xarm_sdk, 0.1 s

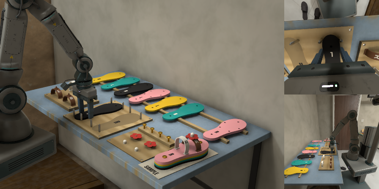R 327 -140 22, 5 -1 -100, 18 98 0, 55. Base. Camera -775 -1236 719, 75 55 -37, 60 -80 3
arm.set_servo_cartesian([327.3, -140.1, 21.9, 179.9, 2.9, 169.4])
arm.set_gripper_position(428)
base.move(0.0, 0.0, 0.0)

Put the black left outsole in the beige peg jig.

arm.set_servo_cartesian([327.0, -140.2, 21.9, 179.9, 2.8, 169.4])
arm.set_gripper_position(510)
